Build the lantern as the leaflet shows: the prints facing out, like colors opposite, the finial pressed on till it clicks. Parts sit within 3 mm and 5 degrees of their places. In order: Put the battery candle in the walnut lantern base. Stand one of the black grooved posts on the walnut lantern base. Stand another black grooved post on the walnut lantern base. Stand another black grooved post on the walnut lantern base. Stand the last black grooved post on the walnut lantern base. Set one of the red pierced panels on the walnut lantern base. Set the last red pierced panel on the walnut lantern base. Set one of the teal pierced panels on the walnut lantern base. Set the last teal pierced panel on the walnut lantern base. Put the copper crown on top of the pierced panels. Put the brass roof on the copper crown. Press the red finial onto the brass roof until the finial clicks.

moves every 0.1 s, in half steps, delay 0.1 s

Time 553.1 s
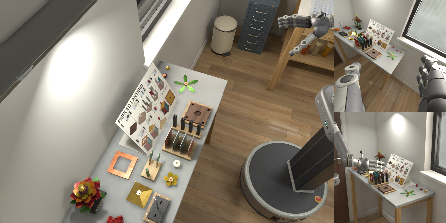C557 R638718498411545497487481597152t500408676i530590678m500590678r470590678e692615432

hold
Ri500503499r500503499
Ri500513494r500513494
Ri500520490r500520490
Ri500528482r500528482
Ri500522485r500522485
Ri500515489r500515489
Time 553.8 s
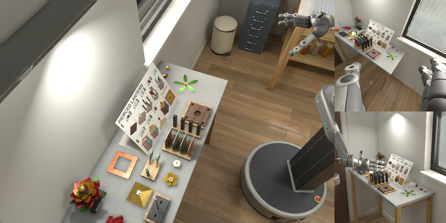C557 R638718498411545497487481597152t500407676i530613666m500590678r470613666e692615432

Ri500508494r500508494
hold
hold
B501500503
B503500511
B506500523
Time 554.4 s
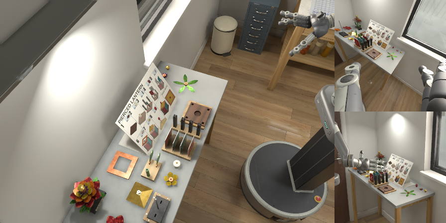C557 R638718498411545497487481597152t500407676i530624658m500590678r470624658e692615432

B509500534
R497500498 B511500544
B513501553
B516501561
R498500499 B518501566
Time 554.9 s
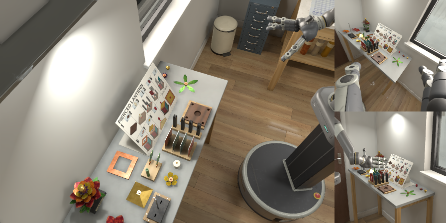C557 R621718487412545485474481595152t500407676i530623658m500590678r470623658e684615430

B519501571
B519501575
B520502577
B520502577
R498500499 B520502574
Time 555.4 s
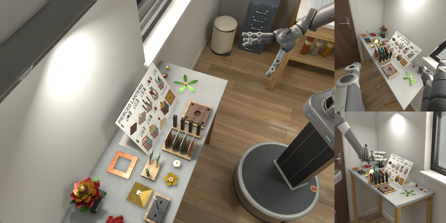C557 R593718460420545461449481584152t500407676i530623658m500590678r470623658e669615422

B519501570
B517501566
B515501561
B514501553
B512501543
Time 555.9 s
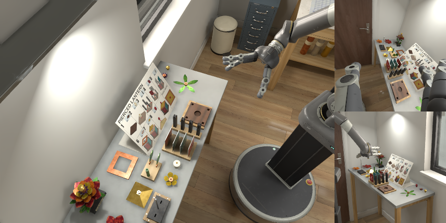C557 R574718427433545441428481567152t500407676i530623658m500590678r470623658e658615411

R502500501 B509501534
B506501523
R502498504 B503500512
hold
R500500503
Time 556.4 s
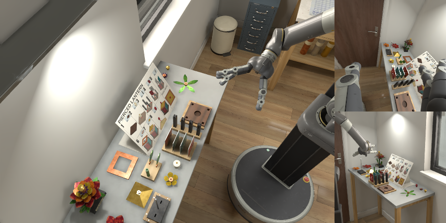C557 R569718412440545434421481558152t500407676i530623658m500590678r470623658e654615405

hold
hold
hold
R493492500t500508500m500492500
R484484501t500512500m500488500
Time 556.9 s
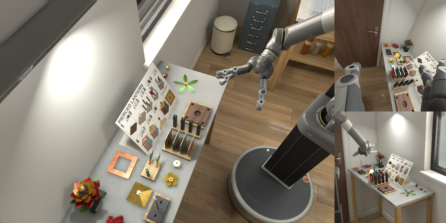C557 R569718412440545434421481558152t500408676i530623658m500590678r470623658e654615405

R469484503500504500500t500511500m500489500
R451492504501512498500t500509499m500490499
R438518505500524497500t500508499m500489499
R433542505499536494500t500507500m500489500
R431552505499544494500t500507500m500488500
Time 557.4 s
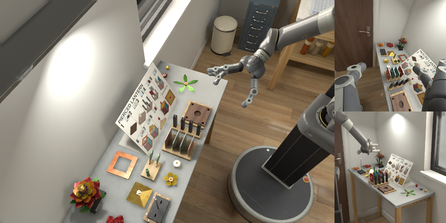C557 R556718414433546442429483568124t500423676i530623658m500571678r470623658e652615405

R429552507501546496500t500507500m500487500
R436552504502544494500t500507500m500488500
R440548502502542494500t500508500m500488500
R444546503499540494500t500508499m500488500
R451544497499536494500t500509499m500488500
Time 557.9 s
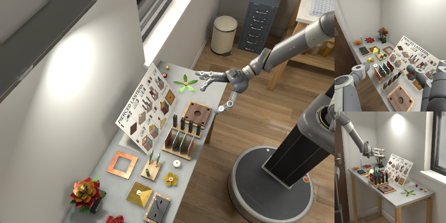C557 R537732416418550471460487591097t500433676i530623658m500554678r470623658e644617406

R454544492501534496500t500509500m500495500e457510482
R458542490501536496500t500510500m500496500e451512468
R461542485501534496500t500510500e450514463
R465542483499532494500t500510500e450516463
R468540480498532496500t500505500e450518460
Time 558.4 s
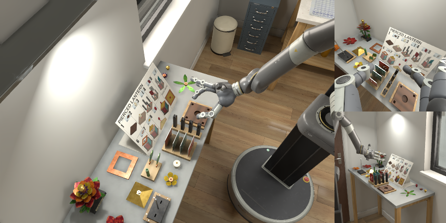C557 R525743414415553496489490599076t500446676i530623658m500545678r470623658e631620401

R472540481500530497500t500507500i500499500m500486498r500499500e450520453
R484534484501522496500t500503500i500501499m500499500r500501499e461518441
R495522489500512497500t500508499i500501499m500490498r500501499e474514433
R497508493500508500500t500503500i500505496m500506501r500505496e483512427
R495502494500508500500e488514426
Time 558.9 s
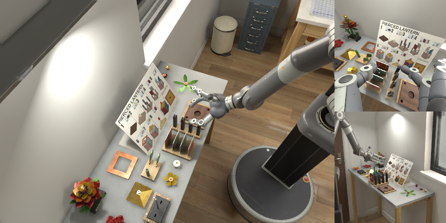C557 R520752410418556512508492599060t500454676i530621660m500537677r470621660e620625387

R493508493500508500500i500503497m500507501r500503497e486518429
R495512494501508498500e487522432
R495510494501508498500e490522430
R495506494500506500500e494524432
R496508492500506500500e494526435
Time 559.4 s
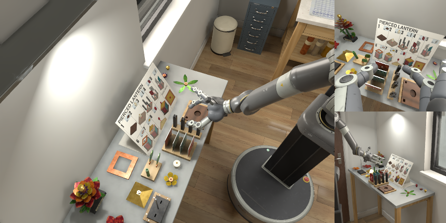C557 R518754409419556517515492599066t500454676i530624657m500544678r470624657e616630368

R495510494500508500500e494526439
R493508493500508500500e495528441
R493506493500506500500e500528441
R496508492500506500500e499530446
R497510493498508499500e499530448
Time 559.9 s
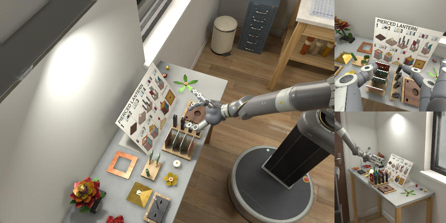C557 R516756407420557521521492598066t500454676i530625657m500544678r470625657e615637352

R495508494500508500500e501530450
R492514487500510500500e503550429
R490526476498518499500e512578396
R487532466497524498500e520594387
R486532464497524498500e524590402
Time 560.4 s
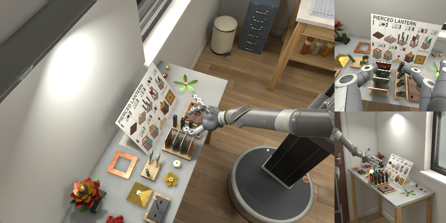C557 R514761403424558529532494594066t500454676i530625657m500544678r470625657e616650334

R486534464497526498500e523582421
R484544452497532498500e523574436
R484554440496538499500
R484560432494542498500
R484562432493544495500
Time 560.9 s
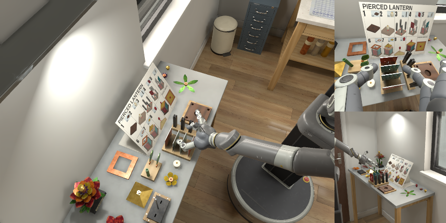C557 R511773390437561548559497581066t500454676i530625657m500544678r470625657e621671314

R481562433493544495500
R481562433492544497500
R481560436492542497500
R481560450494538498500
R480564466495532497500e415542565
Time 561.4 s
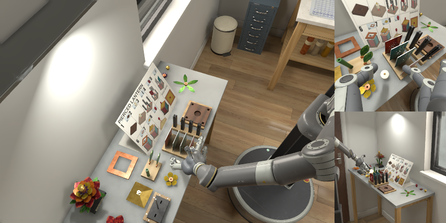C557 R506790371463566565586500550066t500454676i530625657m500544678r470625657e607677321

R481566492495518497500e425542562
R481564516497506500500e447538548
R491550520e467530530
R495532511
R498514503
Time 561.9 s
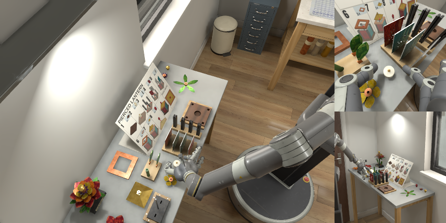C557 R502807372472568568592500539066t500454676i530625657m500544678r470625657e590689335

R502504501498500499500
R502500501
hold
hold
hold
R498506499t500503500m500497500
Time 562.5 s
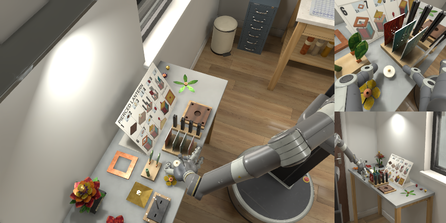C557 R502808372472568567592500539066t500454676i530625657m500544678r470625657e589690336

R497516498t500505500m500495500e489514509
R498528499e483518517
R497534500t500505500m500495500e483520520
R499528502t500505500m500495500e487518515
R500518500t500505500m500495500e492510511
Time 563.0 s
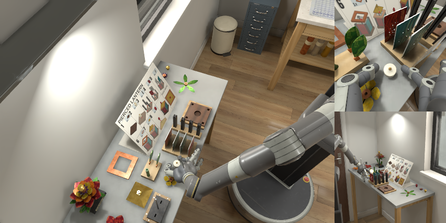C557 R501813371472568567592499539057t500459676i530625657m500539678r470625657e586693339

Rt500505500m500495500e497504505
Rt500505500m500495500
Rt500505500m500495500
R500500500t500505500m500495500
Rt500505500m500495500
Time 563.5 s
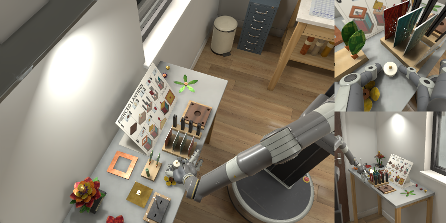C557 R501816371472568567592500539043t500465676i530625657m500532678r470625657e585695340

Rt500505500m500495500
Rt500505500m500495500
Rt500502500m500499500
Rt500511496i500497503m500483494r500497503
Rt500523491i500493506m500466485r500493506
Rt500532486m500454475
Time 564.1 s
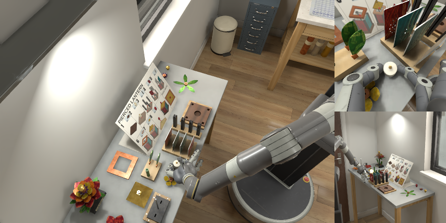C557 R501816371472568567592500539033t500470676i530624657m500527678r470624657e585695340

Rt500530487i500492506m500455476r500492506
Rt500530487i500492506m500454476r500492506
Ri500492506r500492506
R500498500i500492505r500492505
R503490500i500492505r500492505
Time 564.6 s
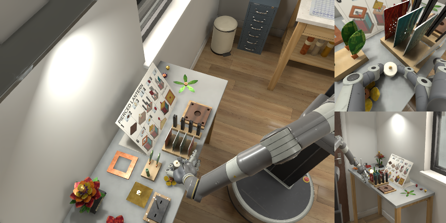C557 R501816371472568567592500539030t500472675i530613666m500525677r470613666e585695340

R510478497i500492505r500492505e500474507
R528462488i500492505r500492505e502450514
R547448482i500492504r500492504e511430512
R563436480500498500500e527416500
R571430486500496500500e542408493
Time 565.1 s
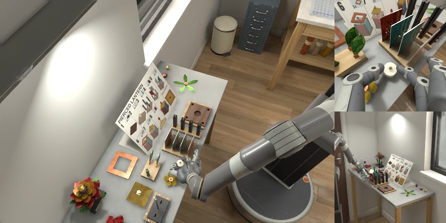C557 R507808369472568567592500539029t500473675i530601674m500525677r470601674e587684342

R574434513501492498500i500496502r500496502
R570442547501486498500
R562452575500482500500
R556460588500478500500t500528489i500498501m500458479r500498501
R549466588503478500500t500523492i500496501m500465485r500496501
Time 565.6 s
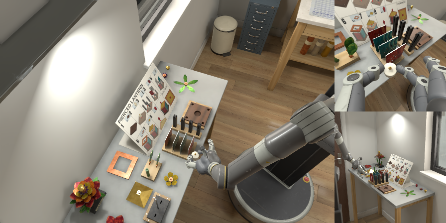C557 R526791376463568563587501550029t500472675i530595676m500525677r470595676e600658343

R541470585503480500500t500517494i500495502m500473489r500495502e529452521
R532472583501480498500t500513496m500478492e519458528
R524476580501480498500i500499500r500499500e507462542
R519478577501482498500t500515495i500502499m500476491r500502499e495464570
R511480576500480500500t500519494i500503498m500471489r500503498e491466586
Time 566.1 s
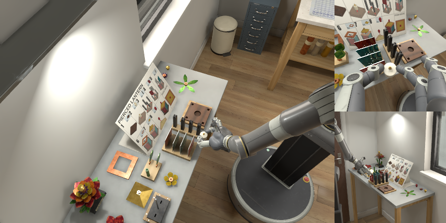C557 R536783400451568555575500567030t500472675i530590678m500525677r470590678e607645350

R504480578500478500500t500522492i500504499m500467486r500504499
R501482582500478500500t500526490m500462482
R498484584500476500500t500529488m500458479
R491484586500474500500t500531486m500455476
R490490588500476500500
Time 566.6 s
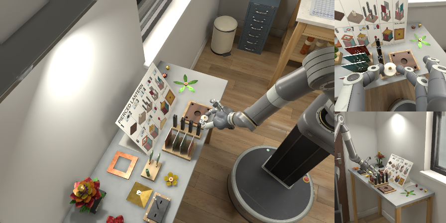C557 R538778422442568544560499580029t500472675i530595677m500525677r470595677e605637375

R489498585500476500500t500530487
R490512581500478500500
R490542574500480500500
R491572562500484500500
R491594540
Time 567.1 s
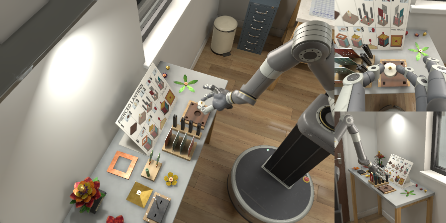C557 R535781444434568531542499591029t500473675i530595677m500525677r470595677e602639402

R492602521499496502500
R496594512
R498576510e456572518
R498552506
R499530502
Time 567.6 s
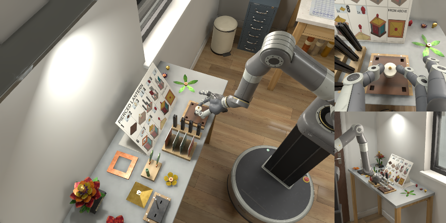C557 R534805451432568528538500593029t500473675i530595677m500525677r470595677e587661414

R501512498m500456477
Rt500524491i500498500m500463483r500498500
Rt500519494i500497501m500470488r500497501
R500502500t500513496i500497501m500478492r500497501
Ri500499500r500499500
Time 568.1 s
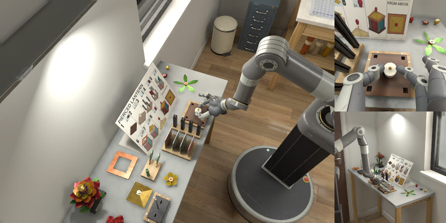C557 R534809451432568528538500593029t500472675i530593677m500525677r470593677e585665415

Rt500516495i500501499m500475491r500501499
Rt500520493i500502499m500471488r500502499
Rt500523491i500503499m500466485r500503499
R498502499t500528488m500460480
R498506499t500531487m500456477
R498512496m500455477
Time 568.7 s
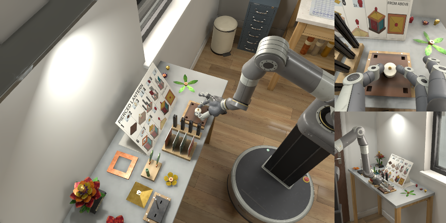C557 R533809452432568528538499593029t500472675i530594676m500525677r470594676e585665415

R498514496m500456477
R498518496
R498522496
R500500500500500500500
R501498498498500499500
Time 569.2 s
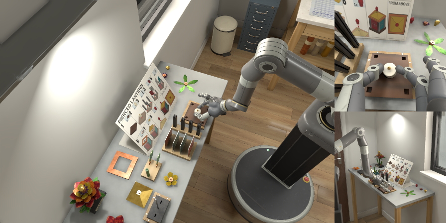C557 R533810451432567529538498593024t500473675i530595676m500520674r470595676e584666414

R497500500t500529487m500465482
Rm500464482
Rt500528487m500464481
Rm500463480
R500498500t500524490i500498501m500466483r500498501
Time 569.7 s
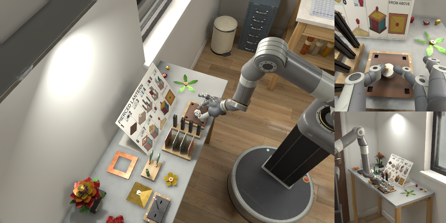C557 R533810451432568528538499593017t500477674i530595676m500518675r470595676e584666414

R501492498t500518493i500493503m500473488r500493503
R501488498t500513495i500492503m500481492r500492503
Rt500511496i500496501m500482493r500496501
R500498500t500510497i500502499m500484494r500502499
Ri500505498r500505498
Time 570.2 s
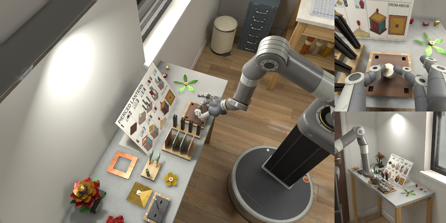C557 R533808451432568528538499593018t500476675i530588679m500518676r470588679e585664414

Ri500505498r500505498
Rt500513496m500482493
hold
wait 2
R499504502
R498508503
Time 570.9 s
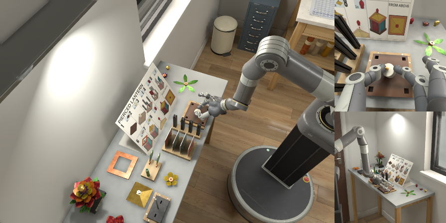C557 R533808451432568528538499593018t500477675i530593677m500518676r470593677e585664414

R498512503
R499512502
R500512503t500514495i500501500m500479491r500501500
R500514503t500517494m500474489
R499500502500500500500t500520492i500501500m500470486
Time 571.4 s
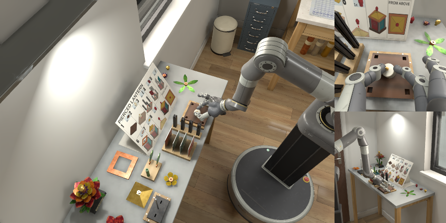C557 R532810451432567528538499593018t500476675i530593677m500518676r470593677e584666415

Rt500523491m500466483
R499502502
hold
hold
hold
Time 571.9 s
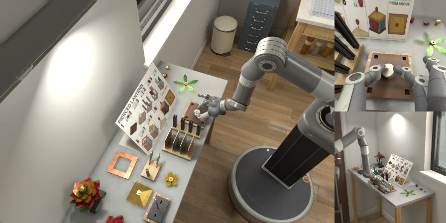C557 R532810451432567528538499593017t500477675i530595677m500518676r470594677e584666415

Rt500524490m500465482
R500494503498500499500t500527488m500460478
R500488503t500529487m500459476
R500488500
hold
R500500500t500524490i500498500m500464481r500499500
